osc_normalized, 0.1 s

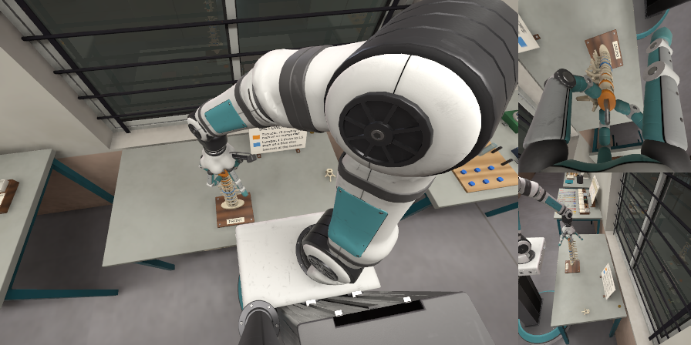R 356 240 354, 0 0 -100, -32 95 0, 27, tips 0 -21 132, 97 -32 142, 13 18 132, -13 17 132, -102 -33 139. Base. Camera 6 178 981, 47 -8 -88, -16 -99 0

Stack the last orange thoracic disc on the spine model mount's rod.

[0.000, 0.000, 0.003, 0.000, 0.000, 0.000, 0.64, 0.000, -0.006, 0.000, 0.000, 0.000, 0.000, 0.002, 0.006, 0.001, 0.000, 0.000, 0.000, 0.000, 0.000, 0.000, 0.000, 0.000, 0.000]
